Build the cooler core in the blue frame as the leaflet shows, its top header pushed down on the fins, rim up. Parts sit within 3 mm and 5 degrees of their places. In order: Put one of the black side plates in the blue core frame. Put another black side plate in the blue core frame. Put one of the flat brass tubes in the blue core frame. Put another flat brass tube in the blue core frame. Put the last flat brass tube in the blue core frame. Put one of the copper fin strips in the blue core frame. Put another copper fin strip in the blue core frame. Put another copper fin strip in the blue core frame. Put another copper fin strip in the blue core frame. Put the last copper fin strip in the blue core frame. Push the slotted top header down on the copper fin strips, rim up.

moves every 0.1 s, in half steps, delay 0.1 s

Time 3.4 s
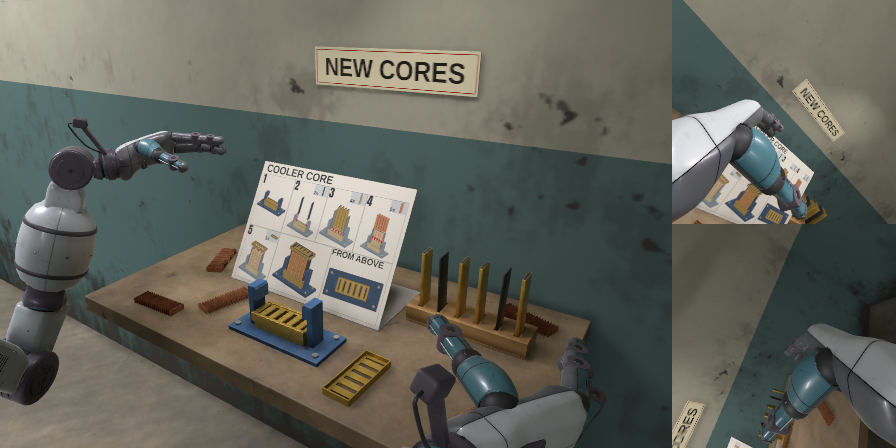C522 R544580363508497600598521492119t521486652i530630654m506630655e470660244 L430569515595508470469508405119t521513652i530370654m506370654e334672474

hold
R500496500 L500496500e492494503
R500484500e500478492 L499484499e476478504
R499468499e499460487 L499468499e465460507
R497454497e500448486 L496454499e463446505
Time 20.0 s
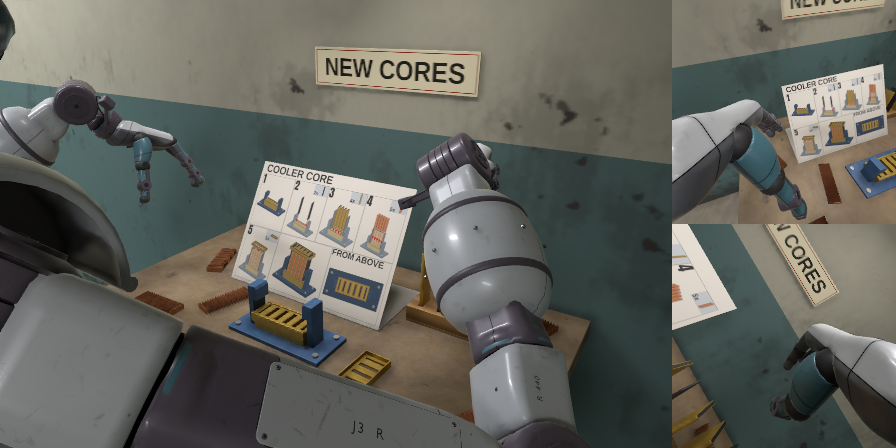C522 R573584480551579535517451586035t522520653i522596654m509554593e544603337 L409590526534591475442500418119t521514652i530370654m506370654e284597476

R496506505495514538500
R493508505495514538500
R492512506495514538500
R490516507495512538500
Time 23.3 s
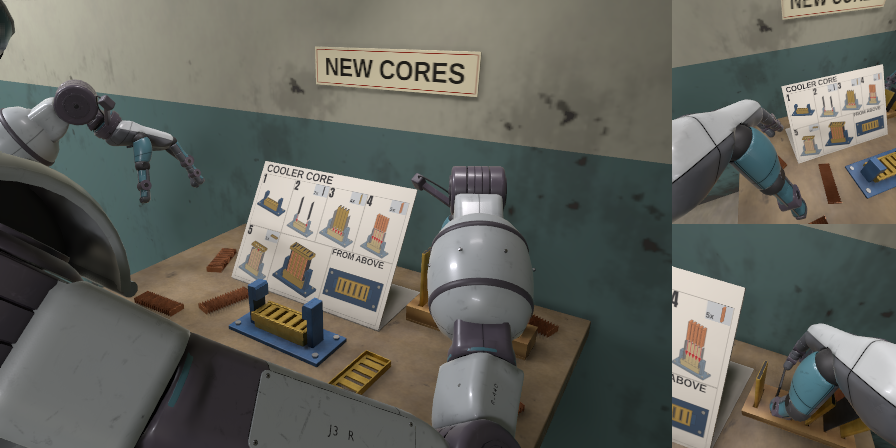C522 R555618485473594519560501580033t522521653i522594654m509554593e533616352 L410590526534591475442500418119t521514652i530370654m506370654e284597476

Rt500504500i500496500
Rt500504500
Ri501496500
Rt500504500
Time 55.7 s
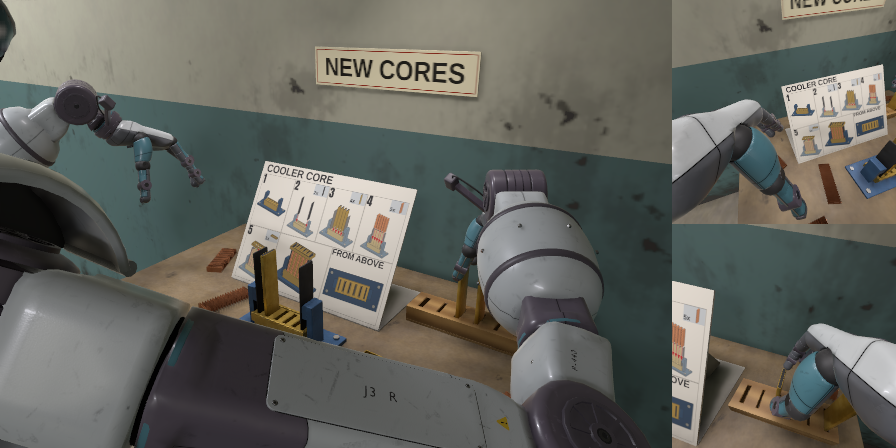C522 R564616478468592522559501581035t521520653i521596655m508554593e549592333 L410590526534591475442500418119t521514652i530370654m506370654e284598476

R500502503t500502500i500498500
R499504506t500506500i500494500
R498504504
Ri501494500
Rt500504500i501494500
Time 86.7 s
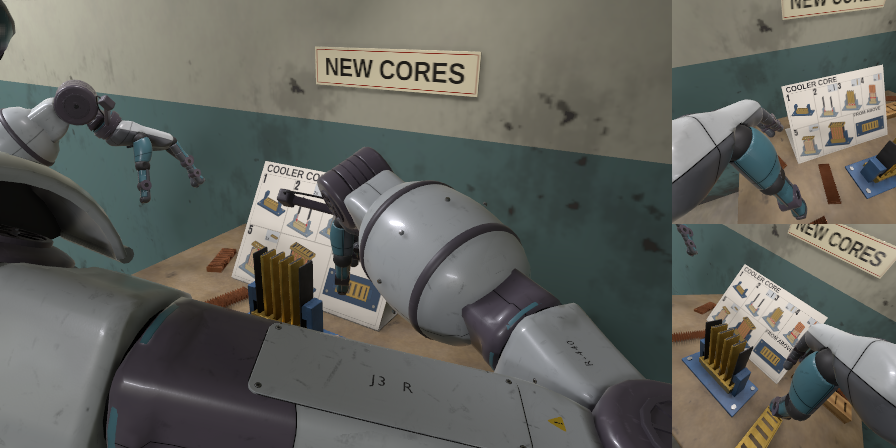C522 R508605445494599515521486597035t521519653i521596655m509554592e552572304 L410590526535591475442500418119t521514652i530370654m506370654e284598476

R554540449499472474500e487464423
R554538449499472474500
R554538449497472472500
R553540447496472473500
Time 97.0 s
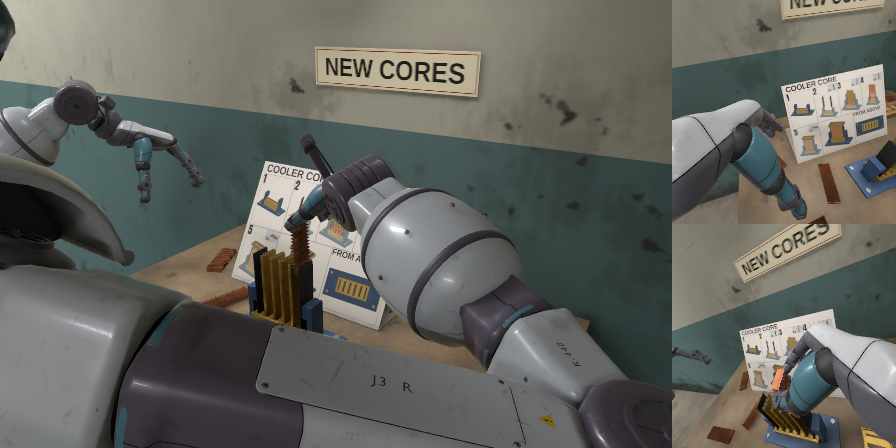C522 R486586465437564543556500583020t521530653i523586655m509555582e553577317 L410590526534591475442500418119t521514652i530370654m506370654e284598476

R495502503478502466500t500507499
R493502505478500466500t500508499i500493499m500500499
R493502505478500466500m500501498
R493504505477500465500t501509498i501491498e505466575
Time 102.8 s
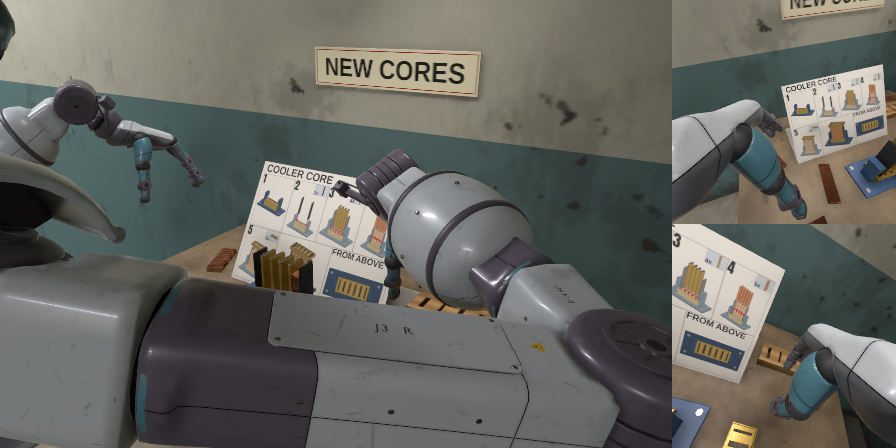C522 R537617462493600502570504571035t521520653i522596655m508554593e555570330 L410590526534591475442500418119t521514652i530370654m506370654e284597476

R595526558488508484500e496504567
R595526558488508484500e494504571
R595528558488508487500e492504572
R596526559490506485500e489502574
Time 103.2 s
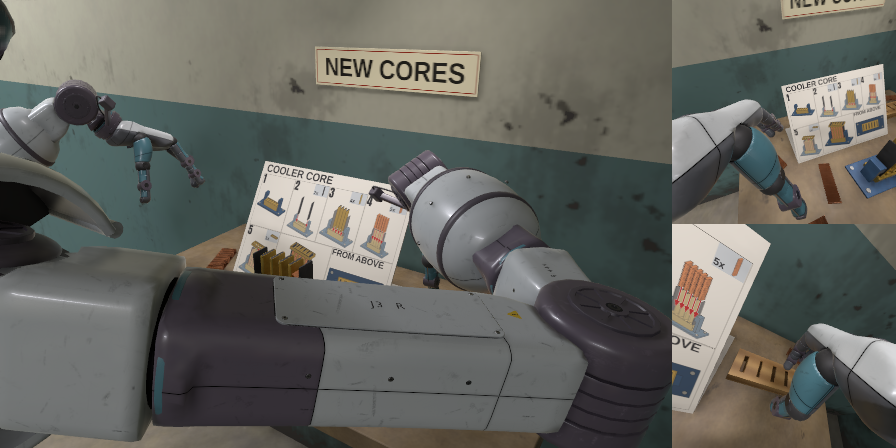C522 R557623473502600493574504567035t521520653i522596655m508554593e554570344 L410590526534591476442500418119t521514652i530370654m506370654e284597476

R596528559490506485500e486502576
R596528559490506485500e482502579
R595530558490506485500e479504581
R591538555491506487500e476506583
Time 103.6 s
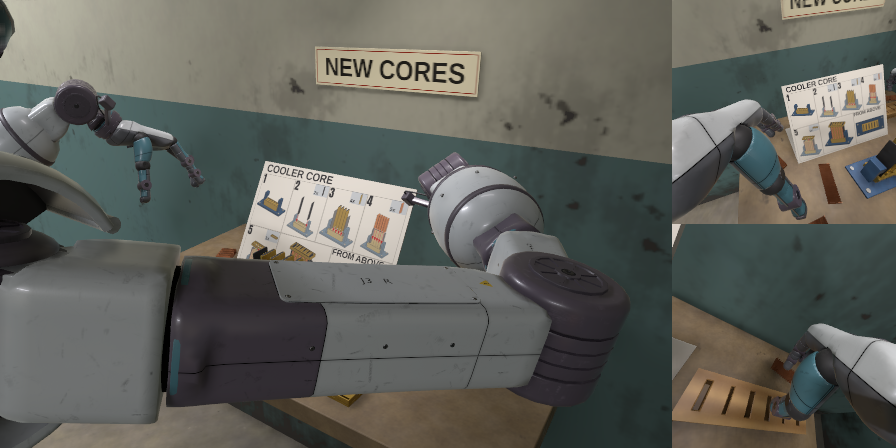C522 R577629484509598484577503564035t521520653i522596655m508554593e550571360 L410590526534591475442500418119t521514652i530370654m506370654e284597476

R583544551492506489500
R558550537496504491500
R530548521
R510532507
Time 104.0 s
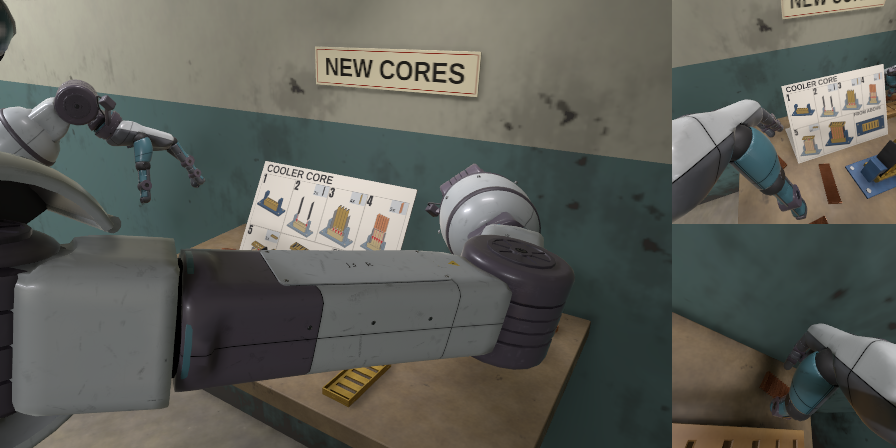C522 R590639492513597479579503561035t521520653i522596655m508554593e545574372 L410590526534591475442500418119t521514652i530370654m506370654e284597476

hold
hold
hold
hold
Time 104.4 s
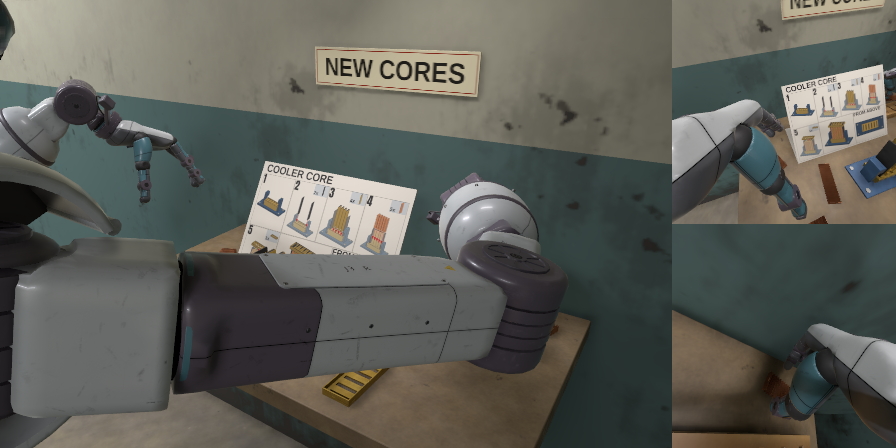C522 R591640492514597480579501561035t521520653i522596655m508554593e545575372 L410590526534591475442500418119t521514652i530370654m506370654e284597476

hold
R503518505499502498500t500503500i500497500
R507536507t500506500i500496500
R505546507499502498500t500502500i500499500
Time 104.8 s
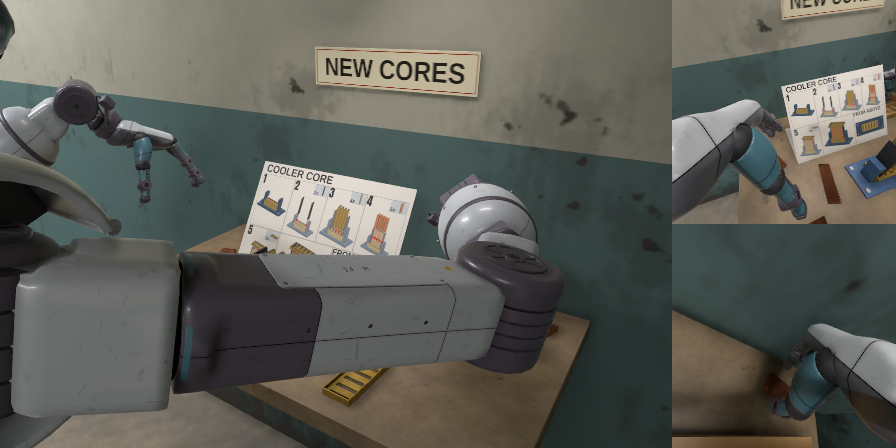C522 R591643493515597479580501561032t521522653i522594655m508554593e544576374 L410590526534591475442500418119t521514652i530370654m506370654e284597476

R502536503500502500500t500502500i500498500
R498522501t501507499i501493499m500500498
R500508500t500503500i500497500m500500501
Rt500504500i500496500m500500501
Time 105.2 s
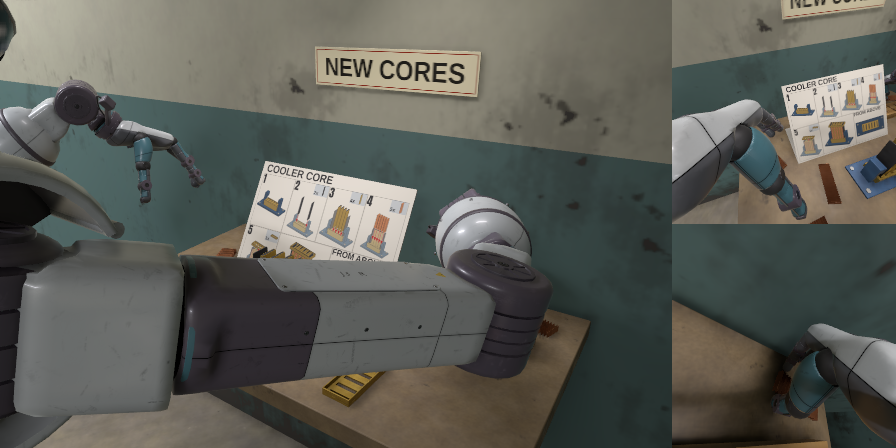C522 R592648493514597479580501560024t522527653i522590654m508554592e543579375 L410590526534591475442500418119t521514652i530370654m506370654e284597476

Rt500503500i500497500
Rt500503500i500496500
Rt500504500i500496500
Rt500504500
Rt500503500
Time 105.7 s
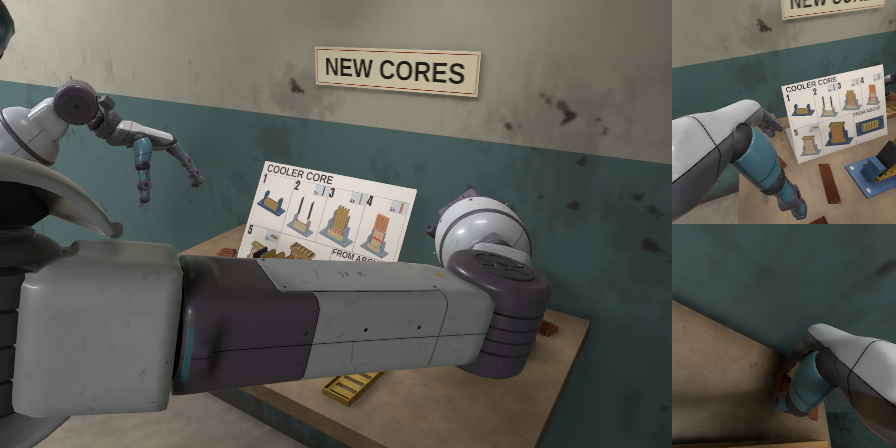C522 R591648493514597479580501560021t521529653i522587655m508554593e543579375 L410590526534591475442500418119t521514652i530370654m506370654e284597476

Rt501509498i501492498m500500497
Rt501515496i502485496m500499496
Rt502517496i503484496
R501500502t501512498i501489498m500500496e501492502
R501492502t501507499i501494499m500500496
R501472502m500500496
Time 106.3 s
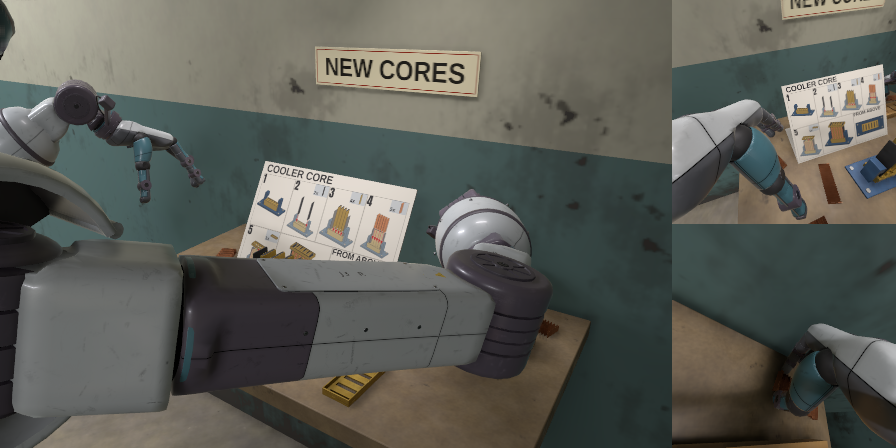C522 R592648493515597479580501560019t521531653i523586654m509554588e543578376 L410590526534591475442500418119t521514652i530370654m506370654e284597476

R500446500502498503500m500500496
R500414497510498510500m500500496
R501392494517496517500m500500496e526460457
R493382490523496523500i501492499m500500496e529460447
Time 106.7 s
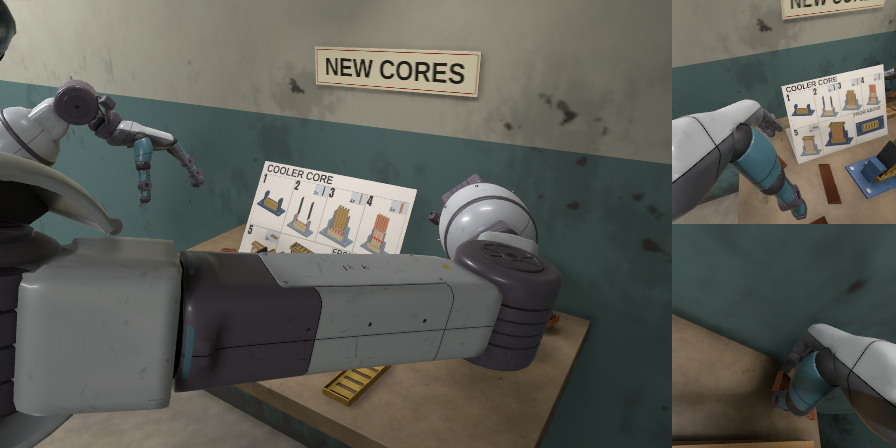C522 R591636493511598483579502561019t521531653i523586654m509554583e546572371 L410590526534591475442500418119t521514652i530370654m506370654e284598476

R476386487525494524500t501510498i501490498m500501497e527470444
R452402485524494527500t501511498i501488498e522480435
R430418481525494529500t501513497i501487497m500502499
R412436477526494530500t501515497i502485497
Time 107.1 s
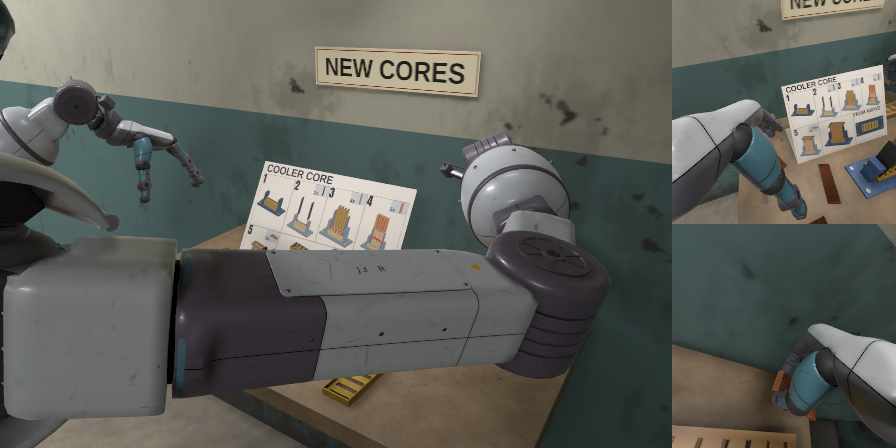C522 R584614491495600500576504564019t521531653i522586654m509555579e551568358 L410590526534591475442500418119t521514652i530370654m506370654e284597476

R405450474529494531500t501517496i502484496
R403458474529494531500
R401462475529492534500t502517496e508514425
R401464475529492534500
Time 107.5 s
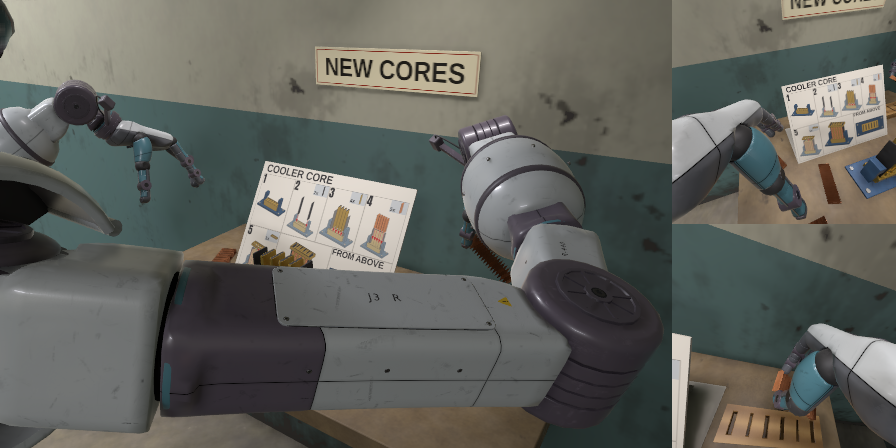C522 R564604487475595519573505568019t521531653i522586654m509556579e554571342 L410590526535591475442500418119t521514652i530370654m506370654e284597476

R403464474529492534500
R404466475528492532500
R402466476528492532500
R401466478529492531500e497516441
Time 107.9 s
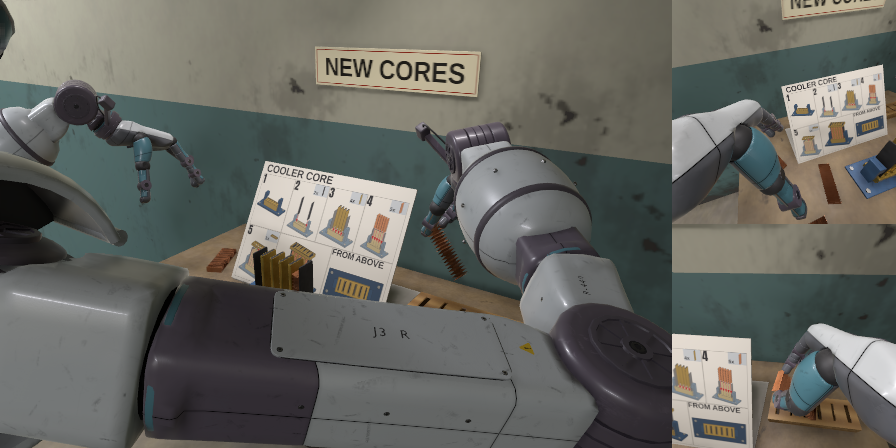C522 R544596482455582534568506573019t521531653i522586654m509556579e554575329 L410590526535591475442500418119t521514652i530370654m506370654e284597476

R399466476530492532500
R398466474529492534500
R395464474528492532500
R394464475529494531500
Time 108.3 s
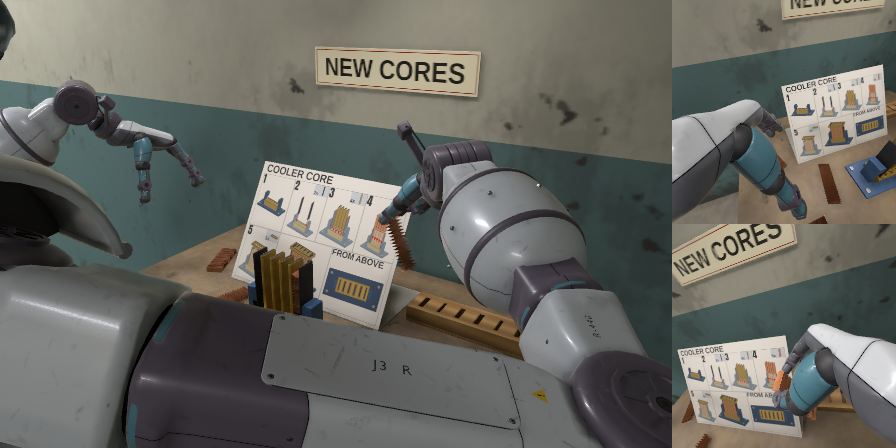C522 R523587478438563547563505577019t521531653i522586654m509556579e553578319 L410590526535591475442500418119t521514652i530370654m506370654e284598476

R393464478528494529500
R393466478525492529500e490526473
R391466477524492527500e490526483
R391472477522494524500
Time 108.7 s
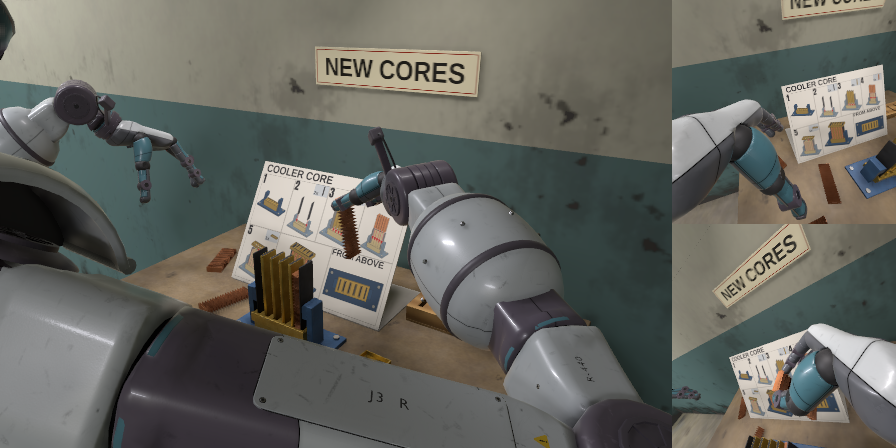C522 R501579473426541553560502580019t521531653i522586654m509556579e551583313 L410590526534591475442500418119t521514652i530370654m506370654e284597476

R394482479520494520500
R421506485512496513500
R454528491
R482526496
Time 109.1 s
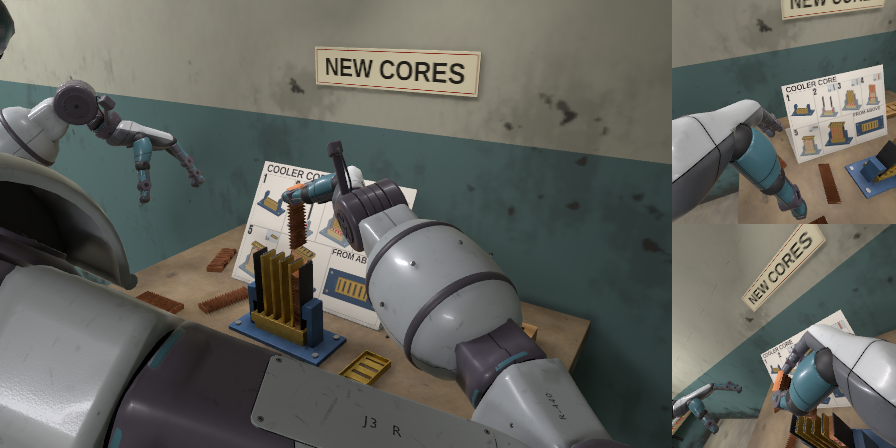C522 R482577469421527555558500582019t521531653i522586654m509556579e548593313 L409590526534591475442500418119t521514652i530370654m506370654e284598476

R494512499t501511498i501489498
Rt501509498i501491498
Rt501507499i501494499
R500502500500498500500t501506499
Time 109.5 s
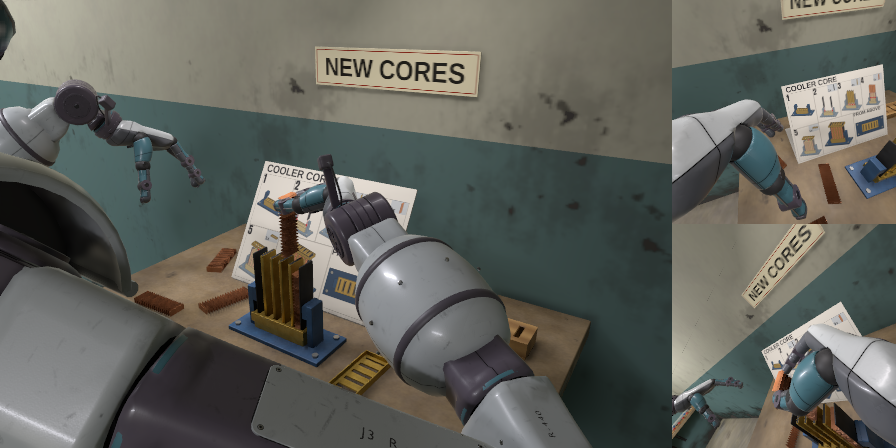C522 R481579469421526555557500582020t521531653i522586654m509556579e547594313 L410590526534591475442500418119t521514652i530370654m506370654e284597476

R500510497499498498500t501505499i501495499
R503520493496498498500
R501524494t501505499i500496499m500500501
R500524497499498498500t501504499m500499502
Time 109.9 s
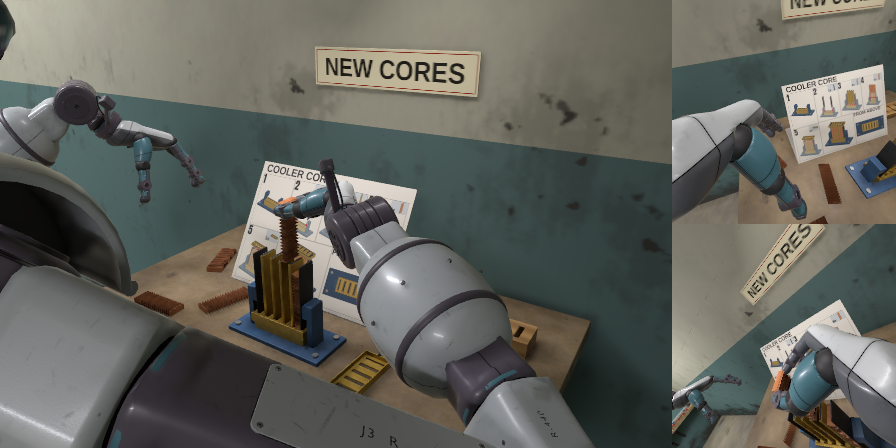C522 R481582468420528554556501583021t521530653i523586654m509556579e547593312 L410590526534591475442500418119t521514652i530370654m506370654e284597476

R499518498495498493500m500499503
R500508500492500489500
R498498501488500479500
R497496502483500473500i500496500m500500501e515468531
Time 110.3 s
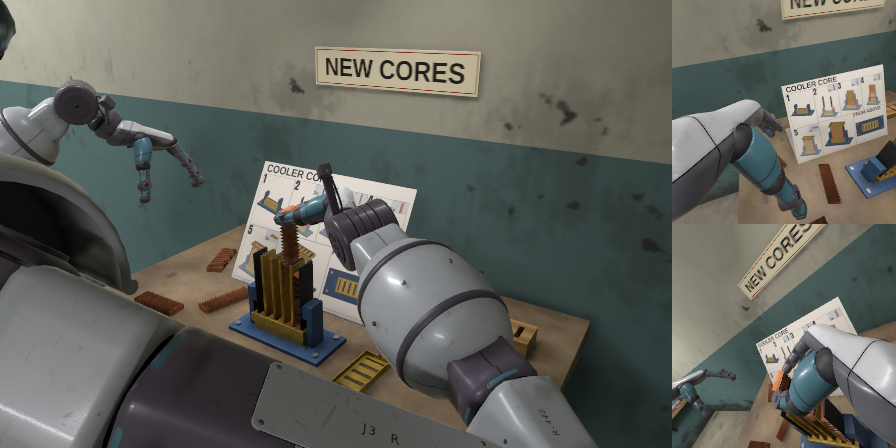C522 R481585468423536552556501583020t522530653i522586654m509555582e548592313 L410590526534591475442500418119t521514652i530370654m506370654e284597476

R495496503480500468500
R495498503478500466500t500505499i501495499
R495496503478500466500t500506499i501493498m500500499
R497496502478500466500t500507499m500501498
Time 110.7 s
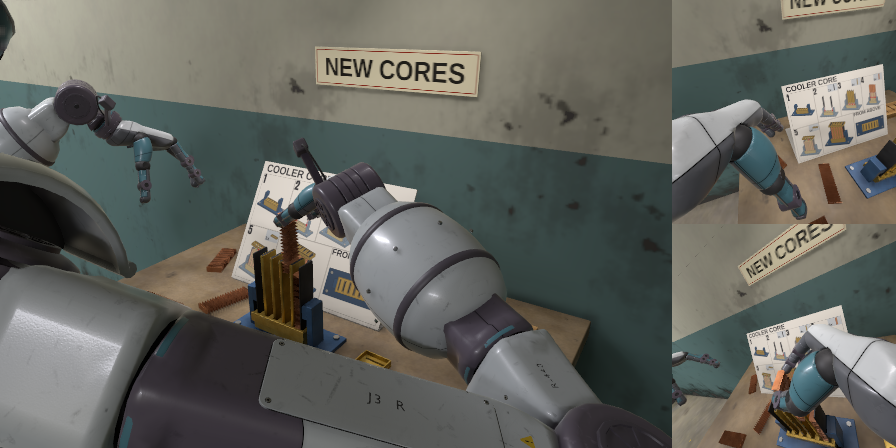C522 R481586468433560545556500583020t522530653i523586654m509555582e551585321 L410590526534591475442500418119t521514652i530370654m506370654e284597476

R495496503478500466500t500508499i501492499m500501497e513468557
R495498503478500466500t500509499i501492499
R493498505480500468500
R493500505480502468500i501491498m500500499
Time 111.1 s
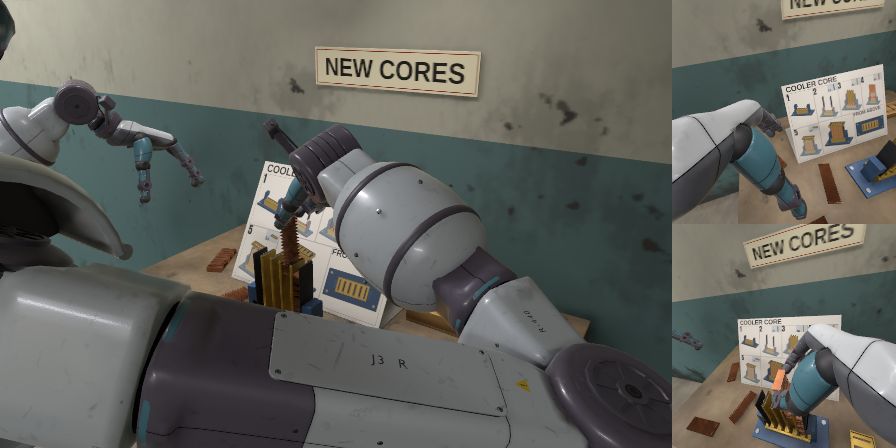C522 R480586468449579535556499583020t521530653i522586655m509556579e553579334 L410590526534591475442500418119t521514652i530370654m506370654e284597476

R493500505478500466500e503462574
R493500505478500466500e500458576
R493500505478500466500e495458580
R492500506478500466500e494462578
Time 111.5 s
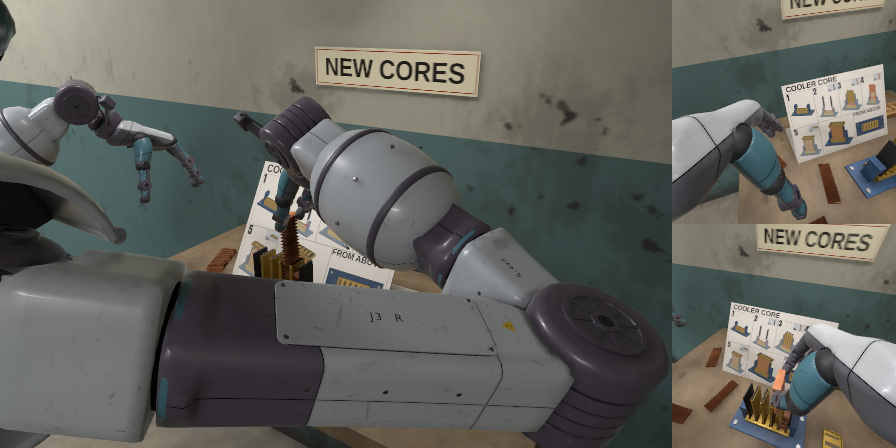C522 R480587468469592523555498583020t521530653i522586654m509556579e553572348 L410590526534591475442500418119t521514652i530370654m506370654e284597476

R492500506478500466500e489462581
R492502506480500468500e489462574
R492504503483500473500
R496502501488500479500
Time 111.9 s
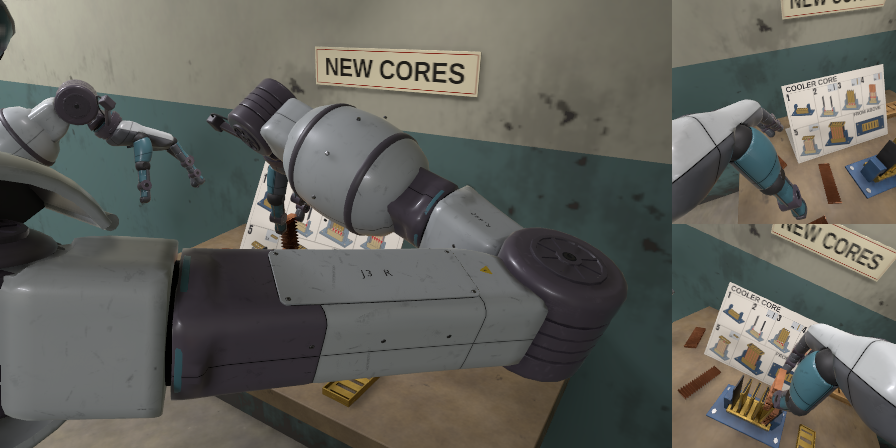C522 R480588469490599510555497584020t521530653i522586654m509556579e551565362 L410590526534591475442500418119t521514652i530370654m506370654e284597476

R498500501t501508498i501493499
R500498500498500497500t501507498i501494499
Rt500504499i500497500m500500501
Rm500499503
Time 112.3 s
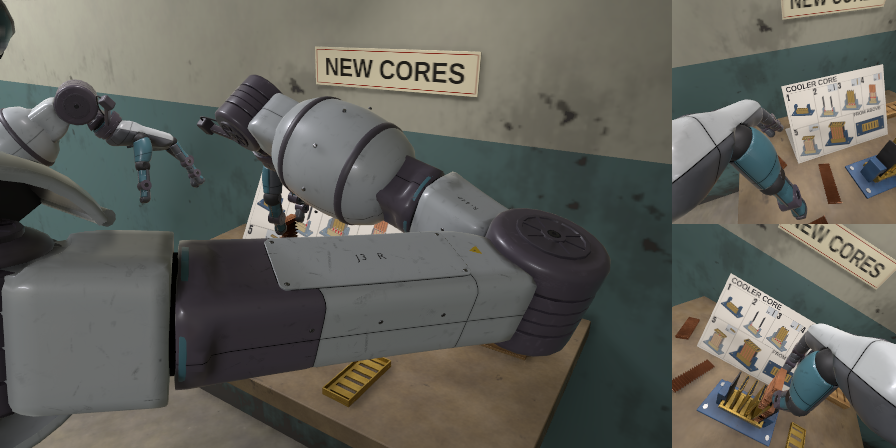C522 R480588469495600507555497584021t522530653i522586655m509556579e550563365 L410590526534591475442500418119t521514652i530370654m506370654e284597476

R500504500
R502518499500504503500m500499503
R503534498501508504500
R503548498502508506500
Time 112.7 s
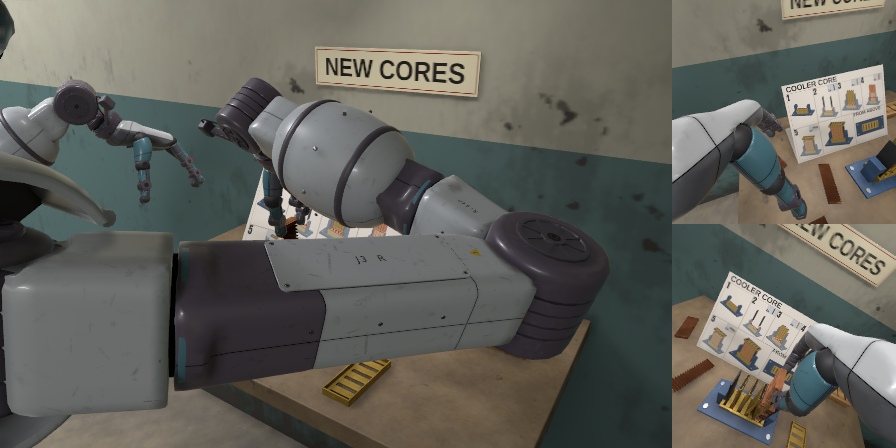C522 R480591468493599507557498582020t521530653i522587655m509555582e550566365 L409590526534591475442500418119t521514652i530370654m506370654e284597476

R504554499503506505500
R503566500e498532484
R500572500e498532484
R500568500e497532485
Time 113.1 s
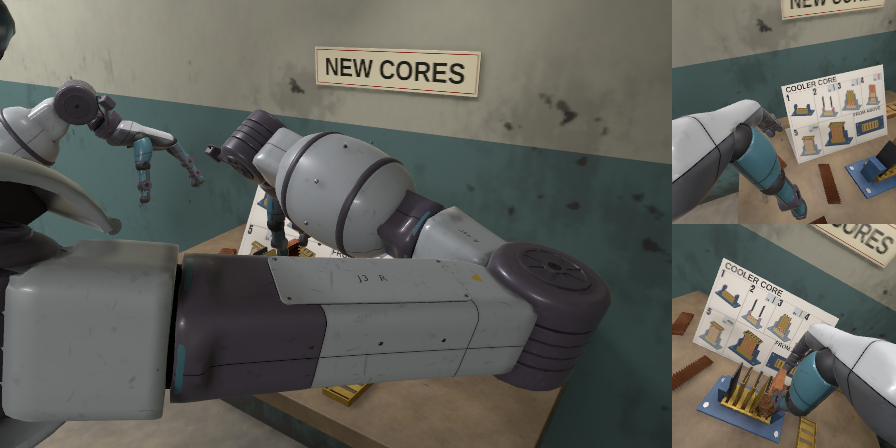C522 R480604468491599509559498581020t521530653i522587655m509555583e550573361 L410590526534591475442500418119t521514652i530370654m506370654e284598476

R500558500m500500501e496530488
R500542500
R499530498
R500514500
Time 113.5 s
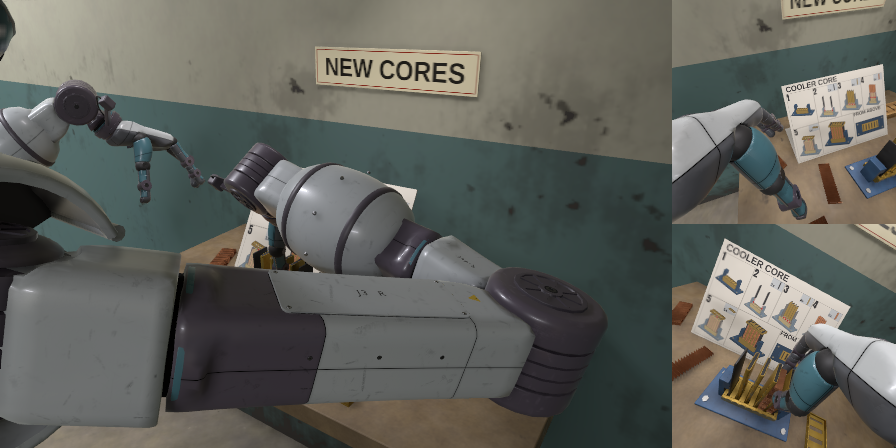C522 R480613468491599509559498581020t521530653i522587655m509555583e549578359 L410590526534591475442500418119t521514652i530370654m506370654e284598476

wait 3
Rt500502500i500497499
Rt500501500i500499500
Rt500499500i500501500
hold
Rt500499500i500501500
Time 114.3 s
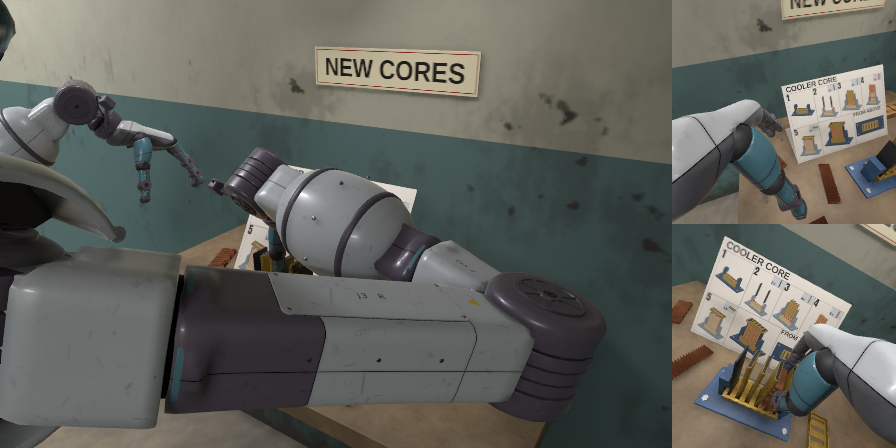C522 R480614468491599509559498581022t521529653i522588655m509555583e549578359 L410590526534591475442500418119t521514652i530370654m506370654e284598476

Rt500499500i500501500
Rt500497500i499503500
Rt500494500i499506500m500500503
Rm500500506
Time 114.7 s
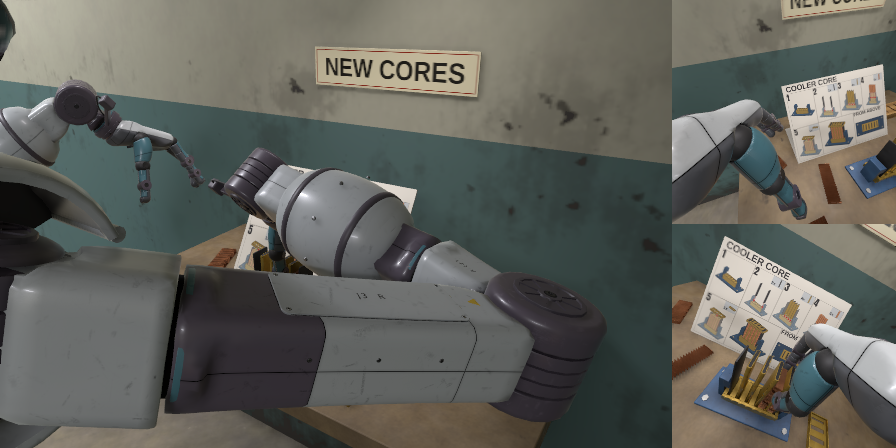C522 R480614468491599509559498581025t521527653i522590655m509555584e549578359 L410590526534591475442500418119t521514652i530370654m506370654e284598476

Rm500500507
Rm500500506
Rm500500503
Ri500499500m500500502
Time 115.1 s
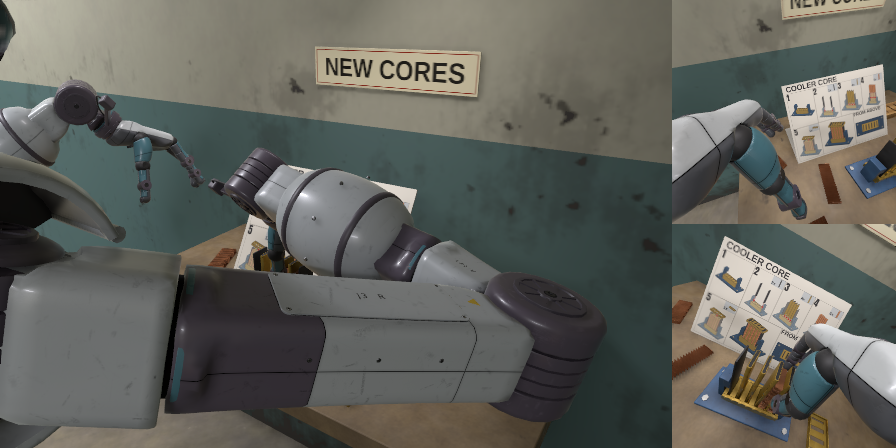C522 R480614468491599509559498581031t521523653i521594655m509554591e549578359 L410590526534591475442500418119t521514652i530370654m506370654e284598476

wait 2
Lm500501500
Li497500500m500518500
Li494500500m500550485
Li493500499m502567457
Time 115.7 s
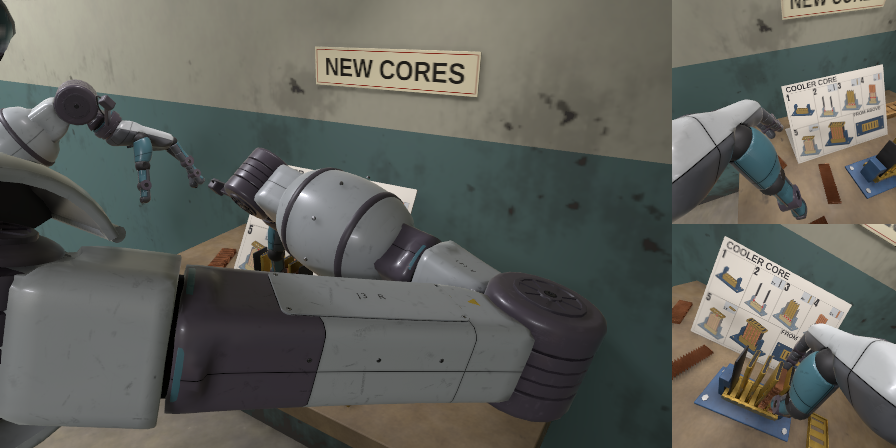C522 R480614468491599509559498581031t521523653i521594655m509554592e549578359 L410590526534591475442500418112t521514652i527371653m506391653e284598476

Li494500499m503554442
Lm503526455
Li499500500
Lm500502493
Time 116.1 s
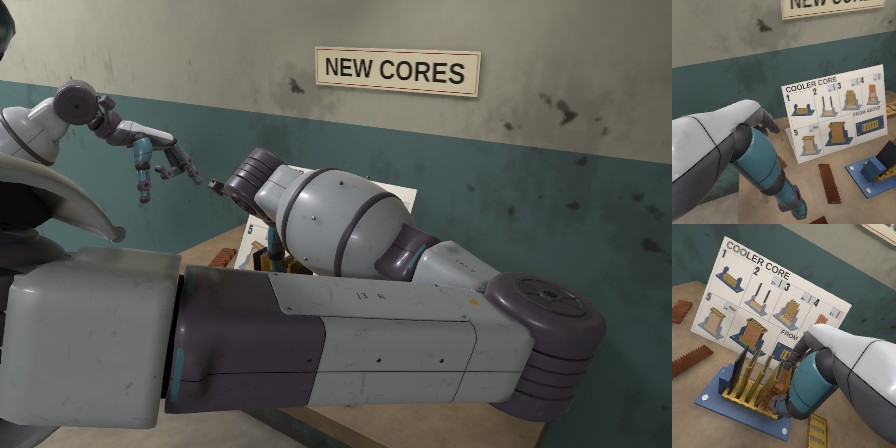C522 R480614468491599509559498581031t521523653i521594655m509554592e549578359 L410590526534591475442500418085t521514652i521371653m509445595e284598476

hold
Li500503501m500500499
R500486500t500497500i500503499 L502492496503502500500t500496501i500510502
R500464500t500495500i500504499 L504480492504506499500t500493502i500513502
R503434498501500502500i500504500e506466505 L511488485510516500500t500490501i500514501
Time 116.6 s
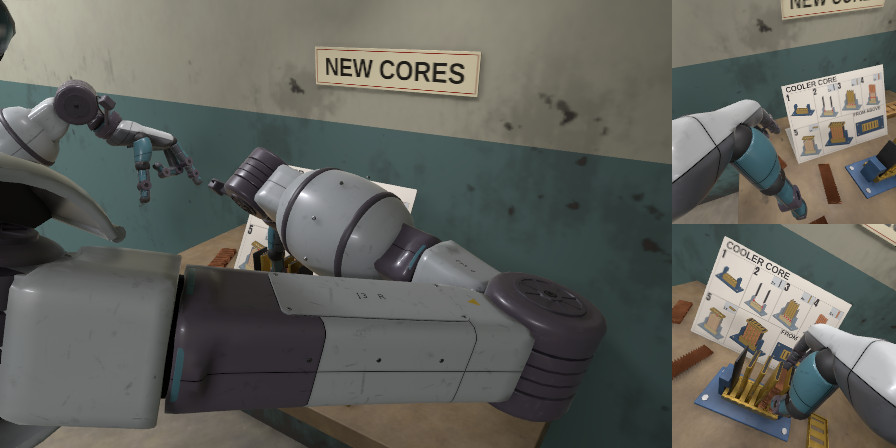C522 R480612468491599509559498581033t521521653i521595655m509554592e549577360 L410589525534591476442501419080t522512652i522377654m509446593e285597477

R510414493501500504500e510454497 L515512477516524501500t500489501i500512500
R527408483502500506500e516452474 L517534473518530502500t500489500i500511500
R547416469503500508500e523458439 L516538474520532500500t500490500i500510500
R567436457506498508500 L515536477522532499500t500490500i500511500
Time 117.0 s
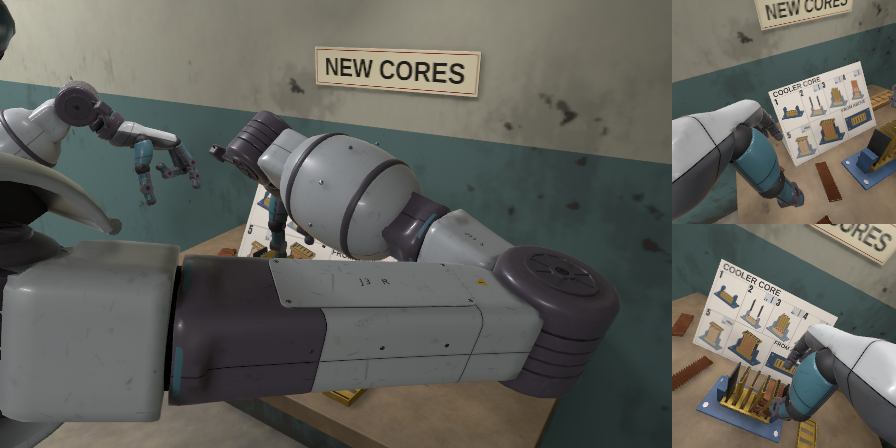C522 R484596466488599510559498581038t521518653i521598655m509554592e552568354 L413592521529594481428508431059t522498654i522393655m509446593e285599475

R583458448505498511500 L515534477522532499500t500490500i500504500
R591476442505498511500 L515534480520532500500t500491500i500504500
R593484441505498511500e508486364 L513534481520532500500t500491500i500503500
R591486442506498513500e502482361 L512534482521532502500t500499500i500505500
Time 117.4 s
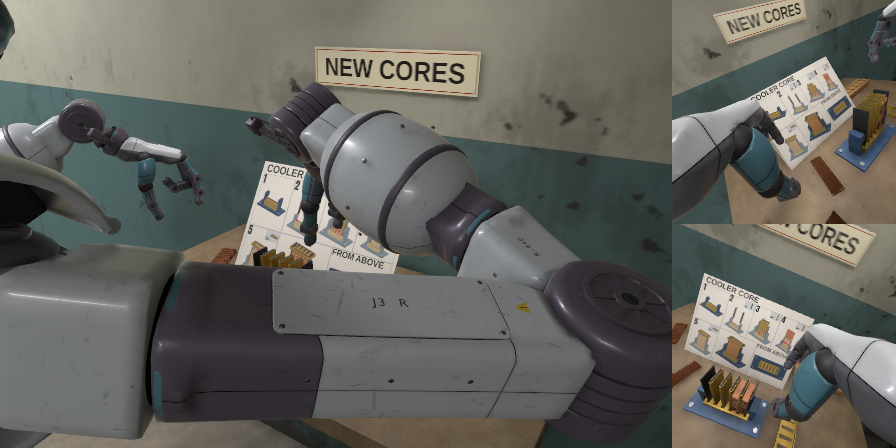C522 R500587456482597514558499581038t521518653i521598655m509554592e556565329 L416599517526596489415517451044t522487654i522400655m509446593e284603473

R591488442507500513500e493480370 L510534480521532502500t501487499i502518498m500500497
R593488441508500511500e487480372 L512532482520534500500t500500499i500501500m499500500
R593488441508500511500e481476381 L512532482520534500500t499497500m500500501
R593488441505500511500 L512534482520532500500t499501500
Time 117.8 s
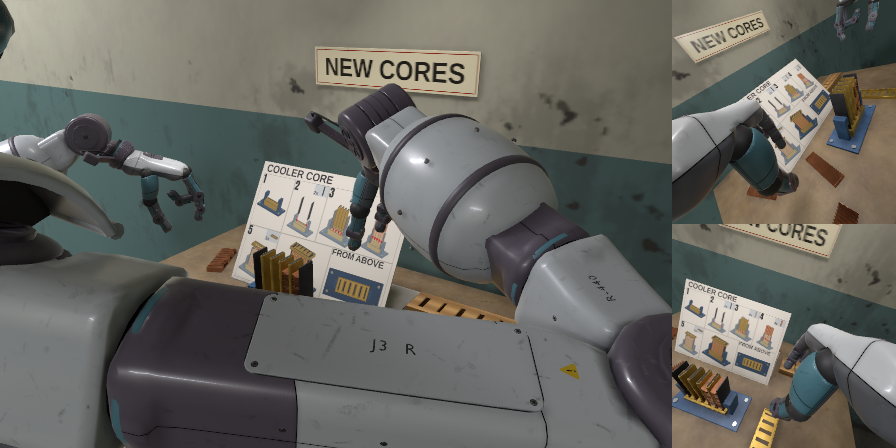C522 R518585445474595519558500582038t521518653i521598655m509554592e554561303 L418606514524597498406523475032t522480653i523410654m508446592e284606471

R593486441505498511500 L509532481521532502500t499500500i499496500
R591496442505498511500 L509534481520532503500
R590506443506500508500 L510530483520532500500
R570520457505500507500 L512530482520532500500
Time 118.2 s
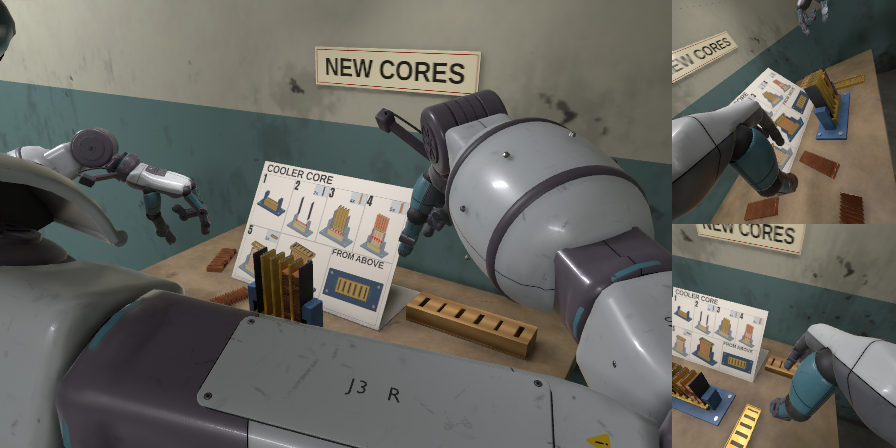C522 R537583433466592522557501582038t521518653i521598655m509554592e549556284 L420612510523597507403523501036t521481653i521403655m509445593e285608470

R541532475 L510532483520532500500
R516532491 L510534483521532502500
R503518498 L510534483520532500500
R500504500 L509534481520532500500
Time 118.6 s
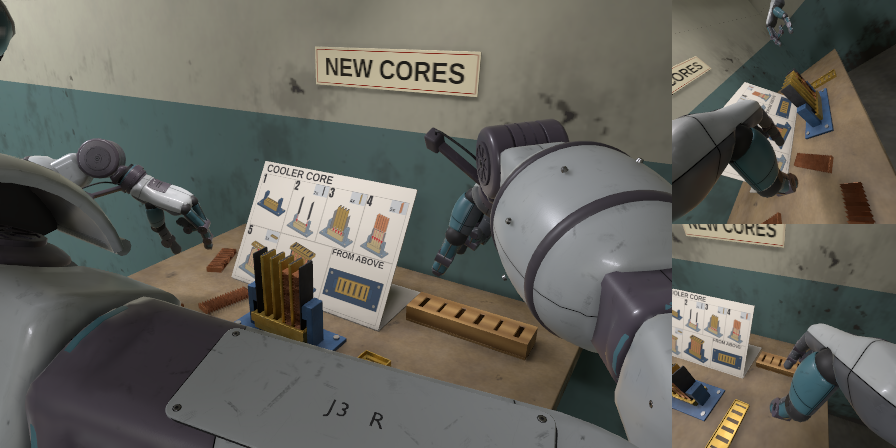C522 R544588429464590523557501582038t521518653i521598655m509554592e547555279 L422619507526595516406521526036t521481653i521403655m509445593e286610470

L509534481520532500500
L510536480521532502500
L510538480521532502500
L510538483521532502500
